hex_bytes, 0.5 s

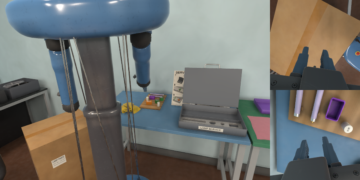R 62 555 1487, 1 99 14, 9 14 -99, 34. L -558 548 1255, -11 97 22, 81 21 -54, 31. Base. Camera 647, -2 35 94, 100 6 0

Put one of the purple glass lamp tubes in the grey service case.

B0D6A6881833871C47A2583F83E80587388F9E4AC0800800800
